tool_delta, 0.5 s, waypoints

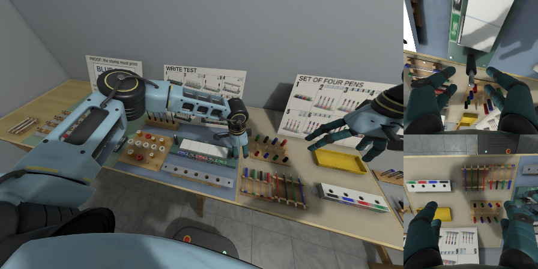R 380 313 215, 0 100 0, -97 0 26, 112, tips 19 -66 131, 19 66 131, -19 66 131, -19 -66 131. L 161 490 324, 26 97 1, 0 -1 100, 52, tips 19 34 131, 19 -34 131, -19 -34 131, -19 34 131. Base. Head 15 50. Camera 568, 0 77 64, 100 0 0

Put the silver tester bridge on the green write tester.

R500500500500500500500i500500500m500500500r500500500 L538475433502509510501t500500500i500500500m500501500r500500499 B500500500 E500500
